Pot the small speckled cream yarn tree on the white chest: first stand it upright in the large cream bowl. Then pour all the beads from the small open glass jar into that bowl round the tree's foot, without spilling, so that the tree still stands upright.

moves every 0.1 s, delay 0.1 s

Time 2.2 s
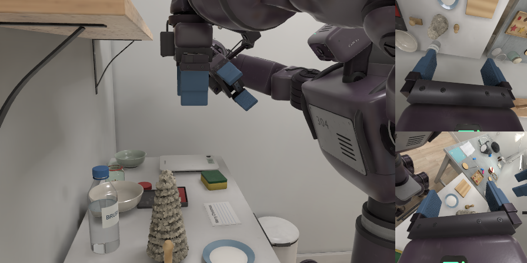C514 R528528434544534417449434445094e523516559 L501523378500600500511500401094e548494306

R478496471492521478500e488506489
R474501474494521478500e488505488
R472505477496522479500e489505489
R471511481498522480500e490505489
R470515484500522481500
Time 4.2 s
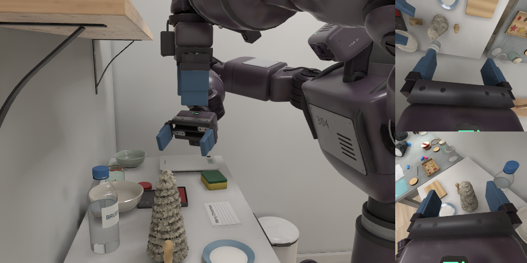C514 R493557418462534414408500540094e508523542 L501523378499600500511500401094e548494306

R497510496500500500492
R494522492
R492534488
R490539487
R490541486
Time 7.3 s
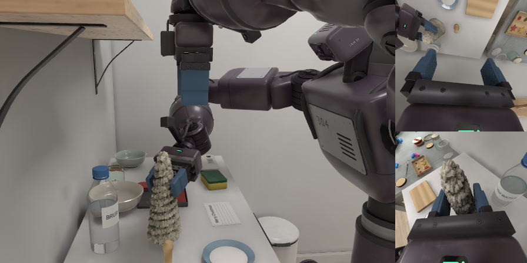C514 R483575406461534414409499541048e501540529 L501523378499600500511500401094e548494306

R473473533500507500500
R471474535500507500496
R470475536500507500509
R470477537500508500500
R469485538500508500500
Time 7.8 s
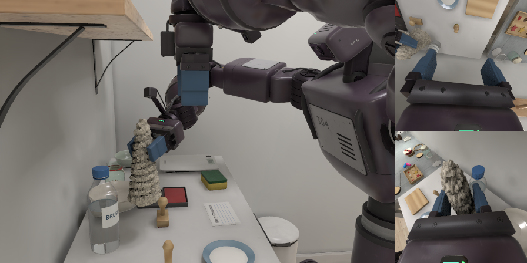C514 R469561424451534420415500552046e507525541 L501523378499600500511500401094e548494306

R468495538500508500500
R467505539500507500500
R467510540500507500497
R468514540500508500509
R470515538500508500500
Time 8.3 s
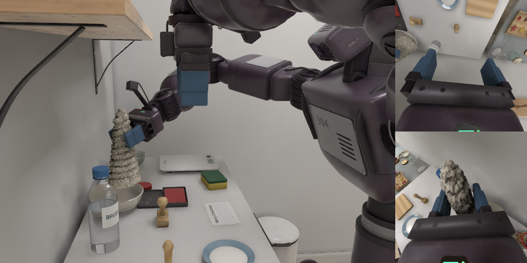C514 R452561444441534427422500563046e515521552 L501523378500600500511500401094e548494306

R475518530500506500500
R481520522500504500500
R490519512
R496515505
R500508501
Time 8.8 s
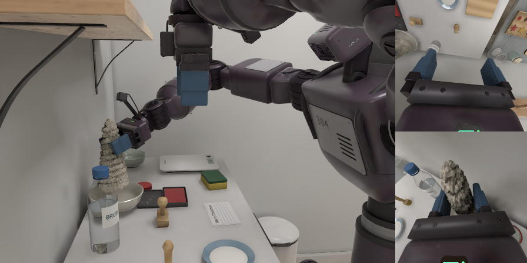C514 R443570456435534432427500569047e518528556 L501523378500600500511500401094e548494306

hold
hold
hold
R501505500
R501510500500501500500
R502517501499501500500
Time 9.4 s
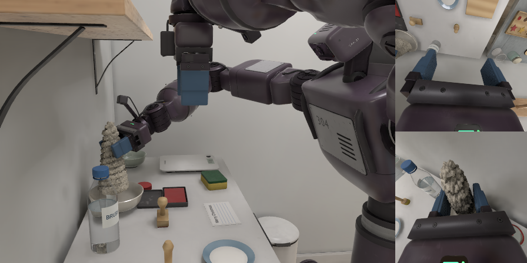C514 R443572456435534432427500569047e518530556 L501523378499600500511500401094e548494306

R502519501
R502519501
R501514500
R501510500
R500506500
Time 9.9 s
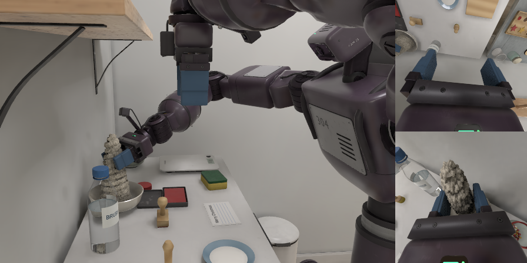C514 R444581457435534432428500569047e519539557 L501523378500600500511500401094e548494306

R500503500
R500503500
hold
hold
R500500500
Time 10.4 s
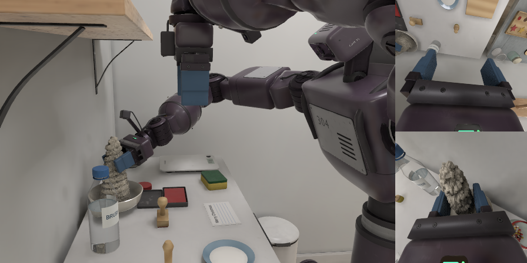C514 R444582457435534432428500569047e519540557 L501523378500600500511500401094e548494306

hold
hold
hold
R500500500
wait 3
R500500500500500500540
hold
hold
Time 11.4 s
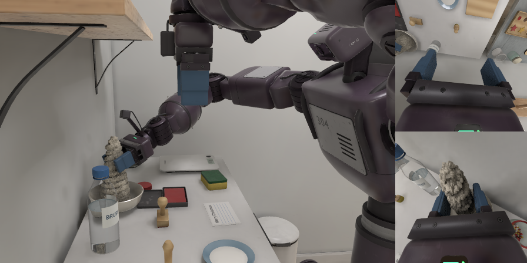C514 R444582457435534432428500569047e519540557 L501523378499600500511500401094e548494306

hold
hold
hold
hold
hold
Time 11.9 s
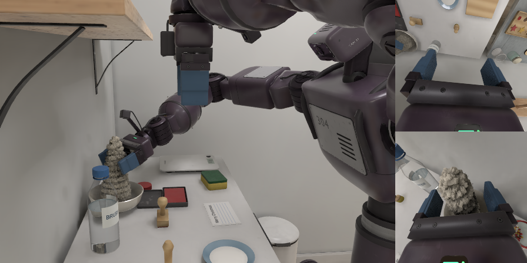C514 R444582457435534432428500569087e519540557 L501523378499600500511500401094e548494306

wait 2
R505501505
R511501512
R519500521
R524496528500499500500
R522495533501497500500
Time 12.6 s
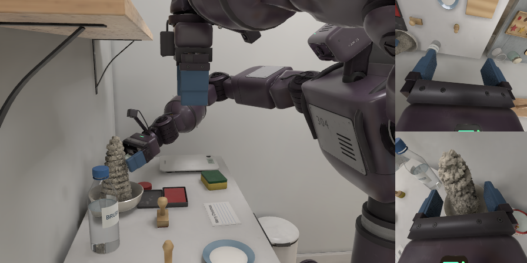C514 R450582463435534432428500569087e523539561 L501523378500600500511500401094e548494306

R513494535501493500500
R499494536501488499500
R488494538502483499500
R481497539503481499500
R480504539503480498500
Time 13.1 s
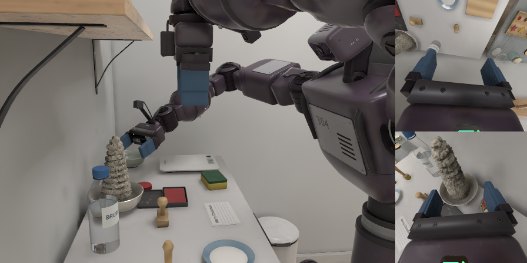C514 R452579481449537422416499554087e535530570 L501523378500600500511500401094e548494306

R480512537503481498500
R482517533503482498500
R486516526503485499500
R490511518502489500500e487507490
R495506509
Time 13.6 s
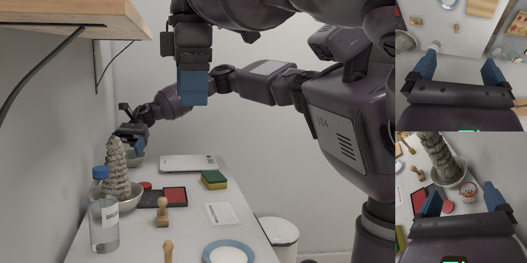C514 R443585498476542412404500526087e530532567 L501523378500600500511500401094e548494306

hold
R500501501
hold
R500501500500500499493
R499508497
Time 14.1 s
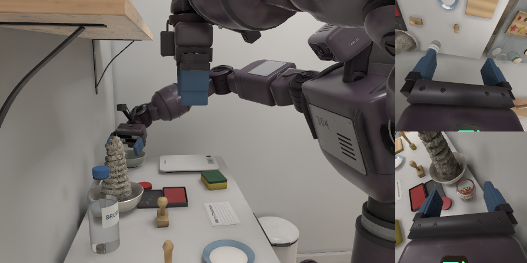C514 R442586500478542412403500524087e528533565 L501523378499600500511500401094e548494306

R497517495
R495528492
R493533490
R494532487
R494526486
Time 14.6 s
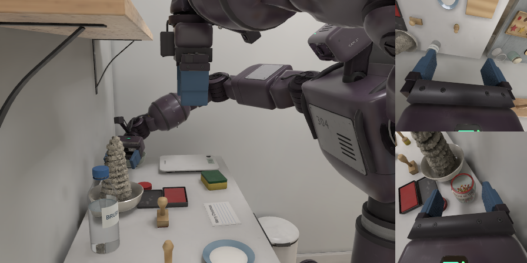C514 R440598496479543412403501523080e524540562 L501523378500600500511500401094e548494306

R495519485
R496514484
R497510486e492505491
R497508489
R498504494
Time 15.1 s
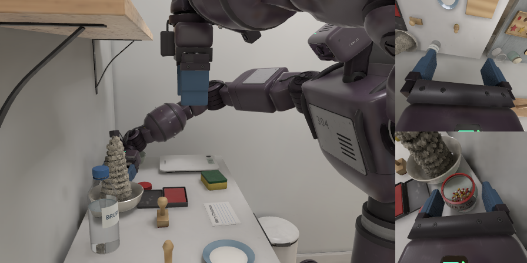C514 R438607489479543412403500523080e520547557 L501523378499600500511500401094e548494306

hold
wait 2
R500500500500500500460
R500500500500500500460
R500500500500500500460
hold
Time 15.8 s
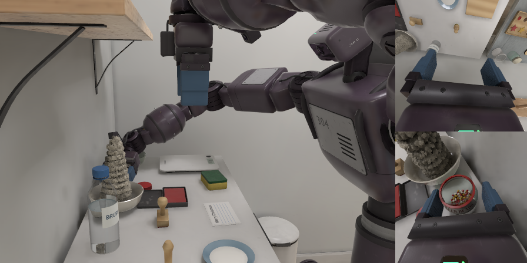C514 R437607488479543412403500524073e519547555 L501523378500600500511500401094e548494306

R500500500500500500460
R500500500500500500490
R500500500500500500490
R500500500500500500490
hold
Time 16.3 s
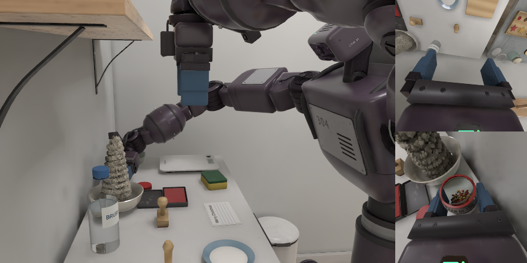C514 R437607488479543412403500524059e519547555 L501523378500600500511500401094e548494306

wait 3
R500492500
R502483500500500499500
R506475499501501496500
R514476499502503492500
R524483497504505487500
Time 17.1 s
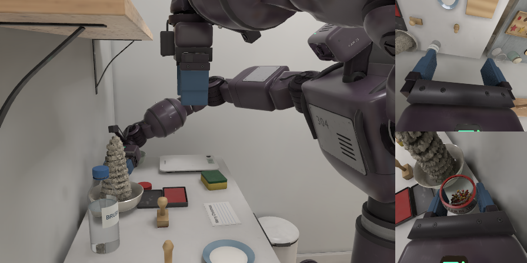C514 R439600488479544413403504525059e520543557 L501523378499600500511500401094e548494306

R533493495505506482500
R537497491506507479500
R538498487506507478500e505468503
R537497484506507477500
R536497482507507477500
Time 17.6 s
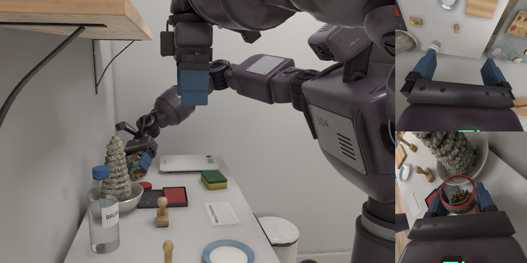C514 R456597483486557419413532538059e524528562 L501523378500600500511500401094e548494306

R535496481507508477500
R535496480507508478500
R533496478507508478500
R530495476506507477500
R523496475506507478500e484478476
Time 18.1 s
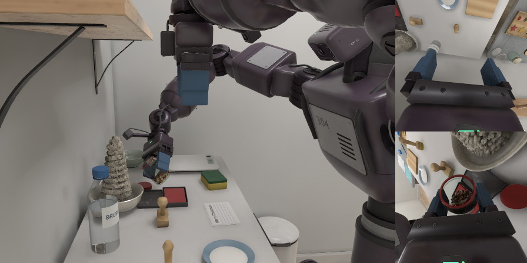C514 R474595472500569428438557554059e523514558 L501523378500600500511500401094e548494306

R514499476506507479500
R503504480506507480500
R495509487505506482500
R491511494504505486500
R492509497503503490500
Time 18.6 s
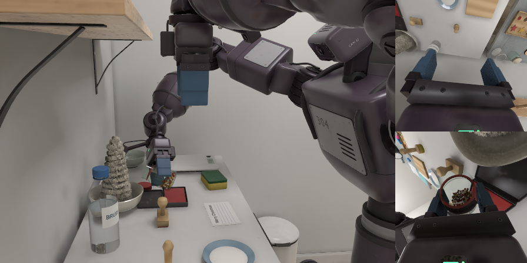C514 R477597463517572433468568566059e514508545 L501523378500600500511500401094e548494306

R496504499501502495500
R499501499
hold
hold
hold
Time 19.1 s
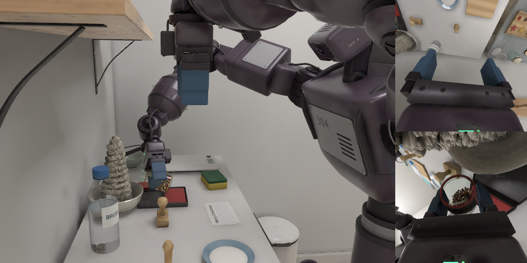C514 R475599462520572434474569568059e511510542 L501523378499600500511500401094e548494306

hold
hold
R500499500500500496500
R499498500500499492500
R499498500500499488500
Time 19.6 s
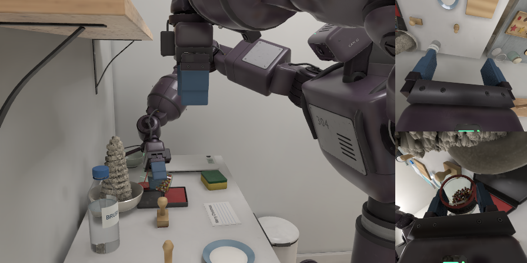C514 R476598462522572434476570567059e511510542 L501523378499600500511500401094e548494306

R499497500499499485500
R498496500499499483500
R497494501499500483500
R496493501499500483500
R497492501499500483500e492507489
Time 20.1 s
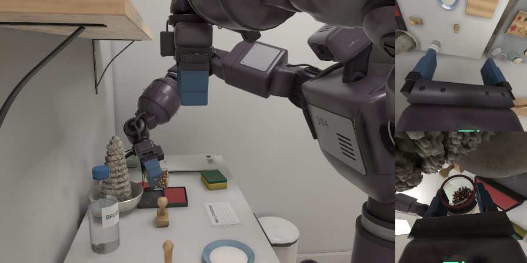C514 R475596462541562433496575566059e507514538 L501523378500600500511500401094e548494306

R497491502499500483500e493506489
R497490502499500484500
R498491502499500487500
R499492501499500490500
R499493501500500491500
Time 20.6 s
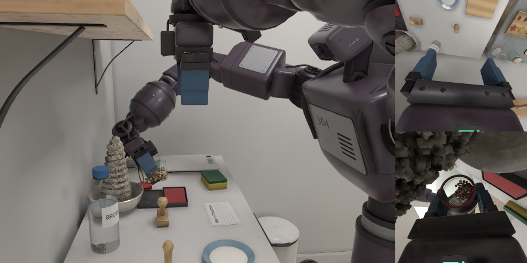C514 R473592463556547432516574565059e504517534 L501523378499600500511500401094e548494306

R498493502500500492500
R499493501499502493500
R499492499499504493500
R500492496499506492500
R500492494498509493500
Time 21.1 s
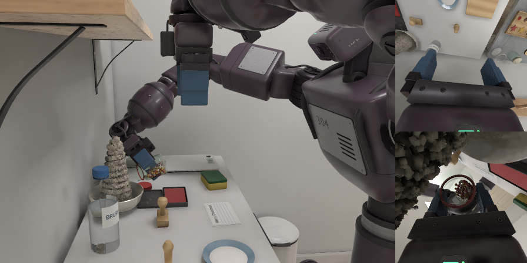C514 R473588463559539429528572563059e504519533 L501523378500600500511500401094e548494306

R500492493497511493500
R500491493497512493500
R500492491497512493500e505497508
R499492490497513494500
R498493489497515495500
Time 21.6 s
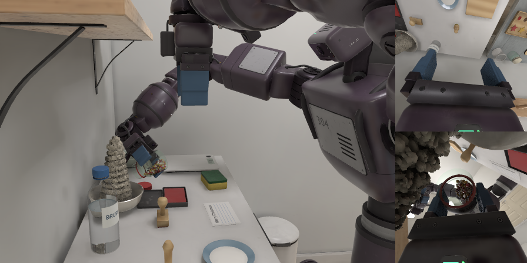C514 R473584459548528417549570552059e506519537 L501523378500600500511500401094e548494306

R498493489497516495500
R498493489496516495500
R497493489495516496500
R496494489495516496500
R495494490495516497500
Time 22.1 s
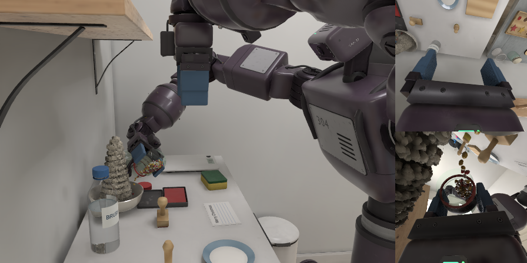C514 R471581453525519405566568531059e509519543 L501523378500600500511500401094e548494306

R495493490495516497500
R495493490495516497500e507507511
R494493490494516498500e506509510
R493493491494517498500
R493494492494517498500
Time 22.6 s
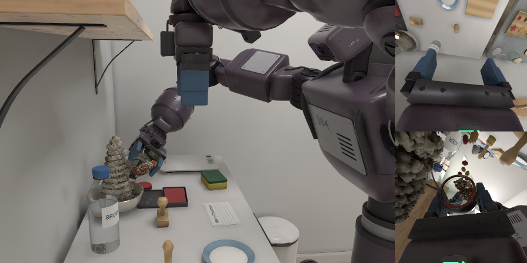C514 R468578448497509400574567504059e513523549 L501523378500600500511500401094e548494306

R493493492494516499500
R492493493494516499500
R492493493494517499500
R492494494494517499500
R492493494494517500500e506532505
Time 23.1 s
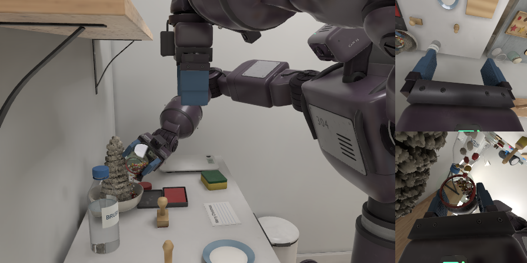C514 R464575444468500405573564475059e517535554 L501523378500600500511500401094e548494306

R491493495493516501500e504528501
R491493495493516501500
R491493497493516501500
R491492498493516501500
R491492498493515501500
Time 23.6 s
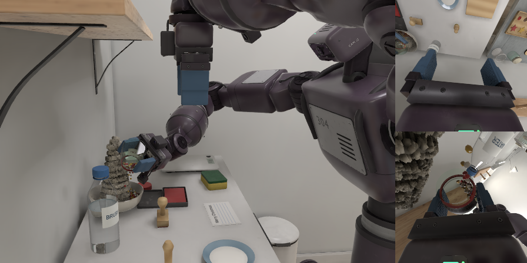C514 R460571441443489419561560449059e518548554 L501523378499600500511500401094e548494306

R492492499493515501500
R493491500492514501500
R493490501492514502500
R493490502491514502500
R493489503491514502500
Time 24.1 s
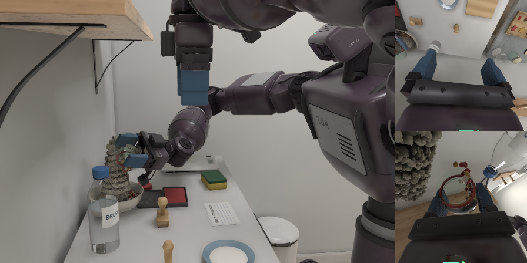C514 R455566441425477438544553427059e515552549 L501523378500600500511500401094e548494306

R495488503490512502500
R496487503490511503500
R497488504490510503500
R497487505490510502500
R497486505490509502500
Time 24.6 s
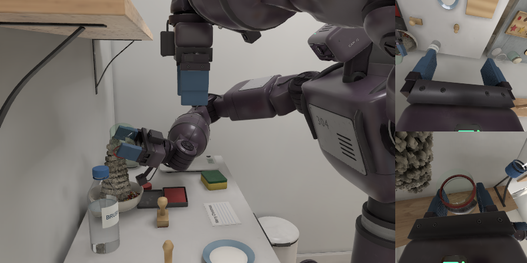C514 R453560443416464460525541412059e512558544 L501523378500600500511500401094e548494306

R497487504490509502500
R497490504492508502500
R498492503494506501500
R499495502497504500500
R500498501
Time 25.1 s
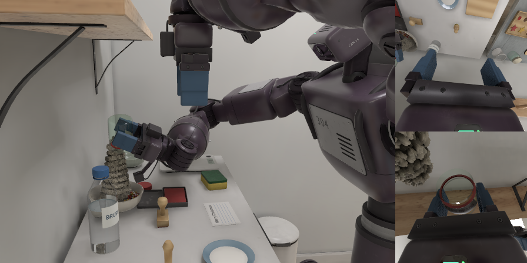C514 R452555445412458477512528405059e511562539 L501523378500600500511500401094e548494306

hold
hold
hold
R504500500502494501500e502491509
R508501501505487502500
R512502503509479502500
